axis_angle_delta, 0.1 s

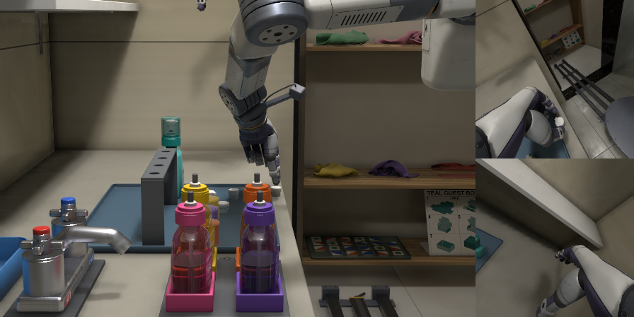R 569 -258 394, 0 0 -100, 100 0 0, 96, tips 15 -12 123, 21 106 124, 4 106 125, -13 107 122, -28 104 102. L 419 -24 43, -24 -2 -97, -7 100 0, 17, tips 15 -25 124, 15 -69 125, 6 -44 74, -10 -40 66, -22 -39 60. Base. Camera 244 1483 377, 16 -97 -19, -99 -17 0

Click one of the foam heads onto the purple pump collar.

right position: 0.0 0.0 0.0; thumb: 0.0 0.0 0.0
left position: 0.0 0.0 0.0; thumb: 0.0 0.0 0.0; index: 0.0 -0.1 0.0; middle: 0.0 0.0 0.0; ring: 0.0 0.0 0.0; little: 0.0 -0.1 0.0
base: 0.0 0.0 0.0
